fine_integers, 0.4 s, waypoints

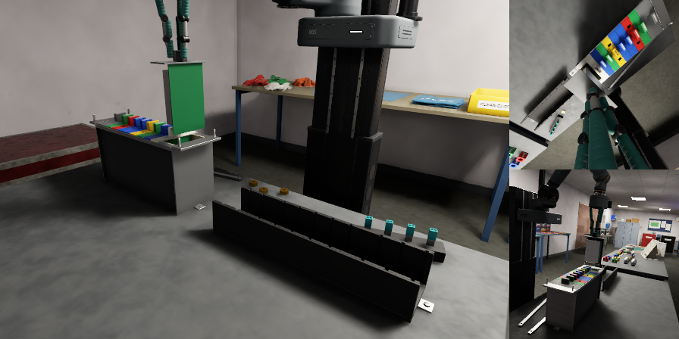R 553 -150 388, -1 0 -100, 0 -100 0, 20. Base. Camera 1069 476 408, -74 -57 -36, -62 79 2
55333,-15036,38801,31407,25,-120,1988,0,0,0

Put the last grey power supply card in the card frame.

55108,-14976,27225,31418,17,-120,0,-2,-4,2
